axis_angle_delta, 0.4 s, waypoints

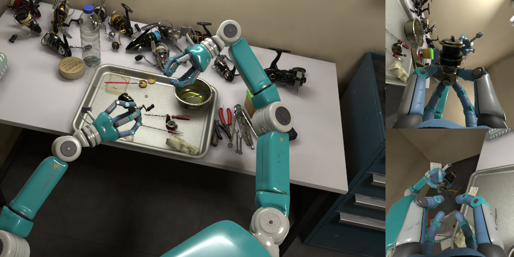R 590 -278 239, 0 90 -43, 8 -43 -90, 34, tips 0 -24 123, 24 0 123, 0 24 123, -23 0 123. L 560 -135 194, 3 -100 8, 72 8 69, 27, tips 0 22 122, 25 0 122, 0 -18 121, -16 0 121. Camera -105 295 1097, 45 -46 -77, -58 -80 13

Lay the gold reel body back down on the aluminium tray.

right position: 0.4 0.7 -0.7; rotation: -0.56 0.19 -0.81 0.1; gripper: 3.4; thumb: 0.0 -0.1 -0.1; index: 0.0 0.0 -0.1; middle: 0.0 0.0 0.0; ring: 0.0 0.0 0.0
left position: 1.8 -3.0 0.6; rotation: -0.33 0.85 -0.40 30.1; gripper: 1.3; thumb: 0.1 -2.5 -1.4; index: -3.4 0.0 -2.1; middle: 0.7 2.6 -1.6; ring: 1.6 -0.1 -0.9
